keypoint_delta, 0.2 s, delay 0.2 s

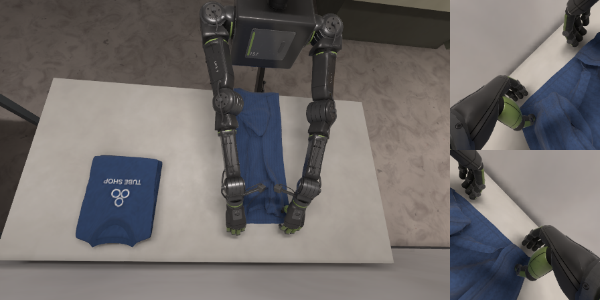R 139 914 -7, 1 100 -6, 18 -6 -98, 45, tips 15 17 124, 21 77 125, 4 77 125, -12 77 121, -27 80 109. L 338 918 -4, 0 100 -4, 18 4 98, 45, tips 15 -16 124, 21 -77 125, 4 -77 125, -13 -78 122, -28 -80 109. Base. Camera 1740, 9 95 31, 100 -10 0

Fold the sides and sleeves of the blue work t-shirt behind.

R500498499502500496500501505t500499500i500500500m500500500r499499501l500500500 L500497500500501495502501504t500501500i500500500m500500500r500500500l500500500 B500500500
